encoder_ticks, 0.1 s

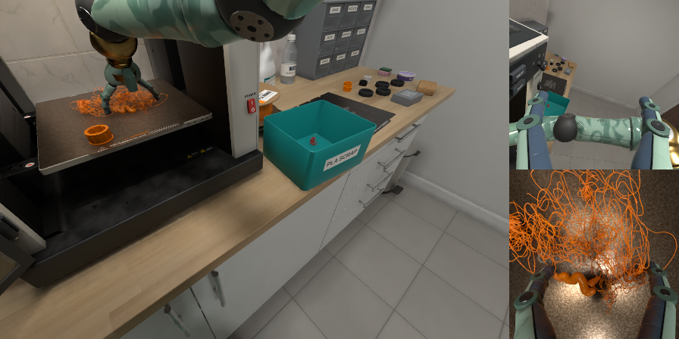R joints 61 12 -54 45 39 -63 114, 581 -120 160, 43 2 -90, 4 -100 0, 83, tips 0 -44 96, 0 53 94. L joints 121 35 -89 111 -18 26 -111, 295 -105 597, -11 -97 -20, -92 2 39, 83, tips 0 50 96, 0 -49 97. Torso joints 506. Camera 98 -53 344, 59 -48 -65, -63 -78 0
2743,2189,1436,2557,2494,1335,3347,83,0,-44,96,0,53,94,3420,2442,1036,3314,1838,2339,790,83,0,50,96,0,-49,97,506

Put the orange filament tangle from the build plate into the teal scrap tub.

2743,2189,1436,2557,2494,1335,3347,83,0,-41,96,0,54,94,3420,2442,1036,3314,1838,2339,790,83,0,50,96,0,-49,97,506
